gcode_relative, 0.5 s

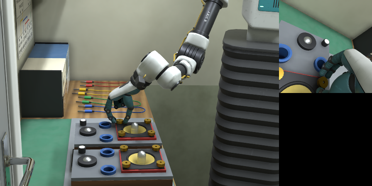R 474 -455 131, 0 0 -100, 1 -100 0, 24, tips 14 26 124, 24 64 124, 7 67 125, -10 43 56, -22 41 51. Base. Camera 1743 -95 697, -92 -21 -34, -24 97 4

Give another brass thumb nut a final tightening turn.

G91 G1 X-1.1 Y0.2 Z0.9 A-0.5 B0.0 C31.9 S28.4
M100 (thumb) 1.1 0.6 -0.1
M100 (index) 0.2 -0.6 0.9
M100 (middle) -0.1 -1.6 0.0
M100 (ring) 0.1 0.4 4.4
M100 (little) -0.1 0.4 2.6
